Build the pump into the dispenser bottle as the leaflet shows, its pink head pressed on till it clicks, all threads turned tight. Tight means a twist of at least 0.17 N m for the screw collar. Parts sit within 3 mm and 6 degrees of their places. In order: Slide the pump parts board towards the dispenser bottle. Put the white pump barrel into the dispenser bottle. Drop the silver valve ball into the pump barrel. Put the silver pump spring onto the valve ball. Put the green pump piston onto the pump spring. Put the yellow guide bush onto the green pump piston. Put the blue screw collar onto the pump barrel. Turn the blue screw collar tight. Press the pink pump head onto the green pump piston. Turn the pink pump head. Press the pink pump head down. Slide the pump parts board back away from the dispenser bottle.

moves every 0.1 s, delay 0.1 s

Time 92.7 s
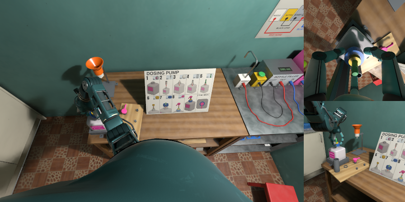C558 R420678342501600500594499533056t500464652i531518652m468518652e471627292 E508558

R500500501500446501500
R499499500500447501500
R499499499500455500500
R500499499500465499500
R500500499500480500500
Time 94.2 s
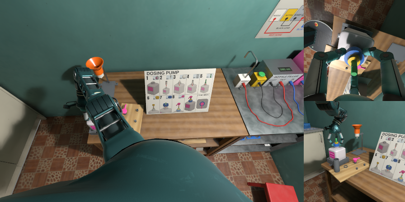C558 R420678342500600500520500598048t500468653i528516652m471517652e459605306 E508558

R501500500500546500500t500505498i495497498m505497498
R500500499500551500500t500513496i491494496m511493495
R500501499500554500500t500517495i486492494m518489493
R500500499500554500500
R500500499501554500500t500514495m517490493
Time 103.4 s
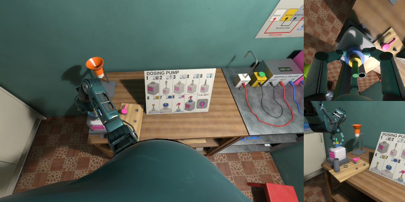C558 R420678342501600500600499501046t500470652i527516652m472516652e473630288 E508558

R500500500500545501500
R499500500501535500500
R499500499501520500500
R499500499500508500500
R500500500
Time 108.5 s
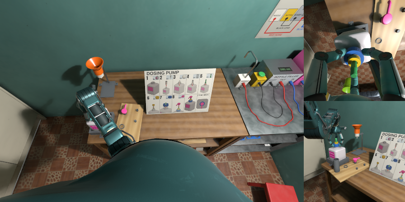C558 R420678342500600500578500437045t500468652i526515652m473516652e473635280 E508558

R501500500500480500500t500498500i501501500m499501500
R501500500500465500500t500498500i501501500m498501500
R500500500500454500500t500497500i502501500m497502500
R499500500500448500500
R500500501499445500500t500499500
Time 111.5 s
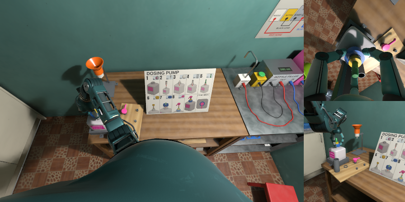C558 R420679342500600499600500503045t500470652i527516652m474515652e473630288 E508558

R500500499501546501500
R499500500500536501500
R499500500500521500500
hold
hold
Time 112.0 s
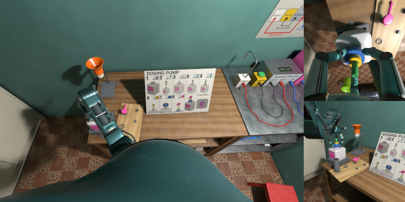C558 R420679342499600499578500437045t500470652i527516652m474515652e474635280 E508558

hold
R500499499500499500500t500506498i492495497m508495497
R500499499501498500500t500501500i499500500m501500500
R500499499501496500500t500499500i501500500m499500500
R500499499500493500500t500499500i501501500m499501500
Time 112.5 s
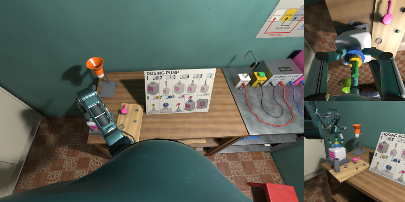C558 R420679342500600500578500438047t500469653i528516652m473516652e474635280 E508558

R500499500500480499500t500498500i501501500m498501500
R500500500500465499500t500498500i502501500m498501500
R501500501500453500500t500497500i503502500m498501500
R500500501499448500500i502501500
R500500501499445500500t500498500m499501500
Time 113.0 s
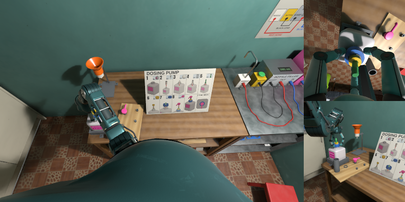C558 R420679342501600501599500487054t500465653i531518652m470517652e474633284 E508558

R500500500499445500500m499501500
R500499500500445501500t500499500
R500499501500446501500
R500499501499454500500
R500499500499464500500
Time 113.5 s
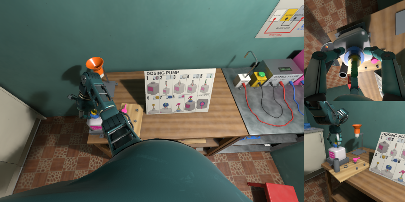C558 R420679342500600501568500573056t500464653i531518653m469518652e468621297 E508558

R499500499500479500500
R500500500500492500500
Rm499500500
hold
R500500500t500503500i498499500m502499500
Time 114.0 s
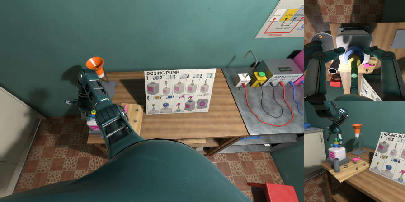C558 R420678342500600500547500588056t500464653i531518653m469518652e464614302 E508558

R500500501500501500500t500506500i496497500m504498500
R500501501500502500500
R500501501500504500500t500506500i496497500m504498500
R500501500500507500500t500499500i496497500m501499500
R500500500500520500500t500503499i496498499m504498499
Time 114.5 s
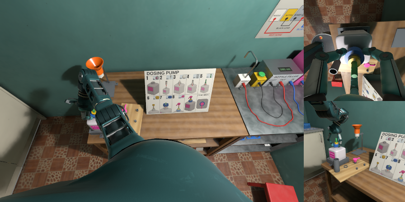C558 R420679342500600500551500586047t500469653i528516653m471516653e464614302 E508558

R501501500500535500500t500509497i490494496m510494496
R501501500500547500500t500515495i486492494m516491494
R500500500500553500500t500515494i485491493m517490493
R500500500500555500500t500514495
R500500499501555500500
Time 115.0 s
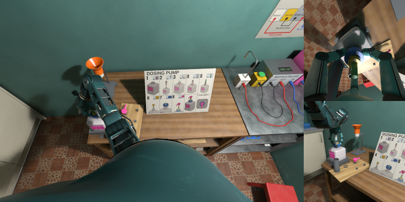C558 R420679342500600500595500532044t500470652i526515652m472516652e470625294 E508558

R500500499501555500500
R500500499500554500500
R500500499500547500500
R499499499501536500500
R499499500501520500500
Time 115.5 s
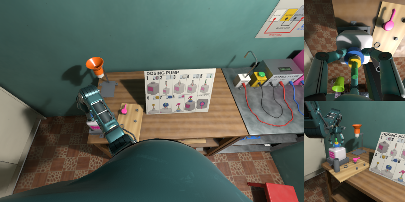C558 R420679342500600500584500446044t500470652i526515652m473516652e474634282 E508558

R499500500500508500500
hold
hold
R500500499500498500500t500510497i489494496m512492496
R500499498t500504499i496498499m504497499
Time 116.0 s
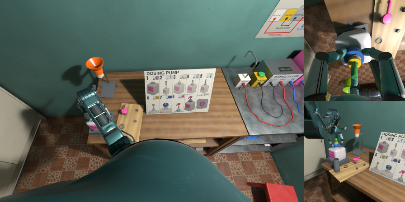C558 R420679342500600500577500436044t500470652i526515652m473516652e473635280 E508558

R500499498500497500500t500499500i501500500m499500500
R500500499500493500500t500499500
R501500500500479500500t500498500i501501500m499501500
R501500500500465500500t500498500i501501500m498501500
R501500500500454500500t500496500i503502500m497502500
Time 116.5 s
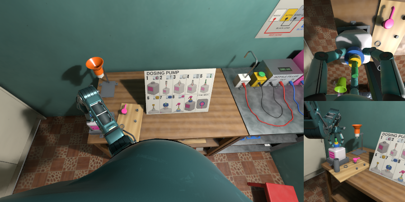C558 R420679342500600500589500454050t500467653i528516652m471517652e474634281 E508558

R500500500500448500500t500497499
R500500501500445500500m499500500
R500499501500445500500t500499500
R500499501499445500500i501501500
R499499501499446500500
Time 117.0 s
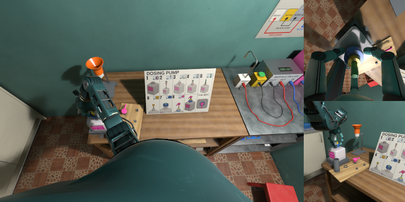C558 R420679342501600501590499543056t500463652i531518652m469518652e471627292 E508558

R499499501499454501500
R500500500499464501500
R500500499500480500500
hold
R500499500500499500500m499500500
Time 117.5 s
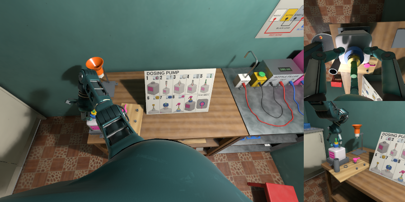C558 R420679342500600500548500587057t500463653i532518652m469518652e464614302 E508558

hold
hold
R500501501500501499500t500503500i498499500m502499500
R500502502500502499500t500505500i496498500m504498500
R500501501500504499500t500505500
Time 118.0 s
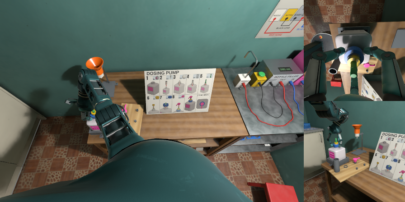C558 R420679342500600500549500587055t500465652i531518652m469518652e464614302 E508558

R500501500500507500500t500501500i496498500m504498500
R500500500501520500500t500499500i496498500m504498500
R501500500501535500500i496498500m501500500
R501501500500547500500t500506498i495497498m505497498
R500501499500552501500t500512497i490494496m512493496
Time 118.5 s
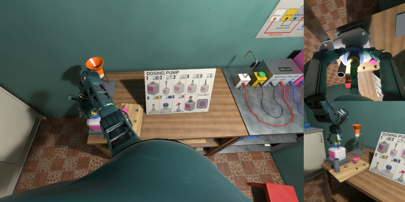C558 R420679342501600500576499565048t500466653i526515653m472516653e467619299 E508558

R500500499500554501500t500516495i485491493m518490493
R500500499500555500500
R500500500500555500500m517490493
R499500499501553500500
R499500499501546500500
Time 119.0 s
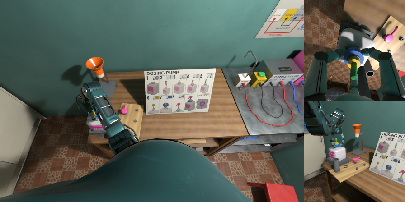C558 R420679342500600499597499475045t500468652i525514652m473516652e473632286 E508558

R499500500501536500500
R499500500500521500500
hold
hold
R500500500
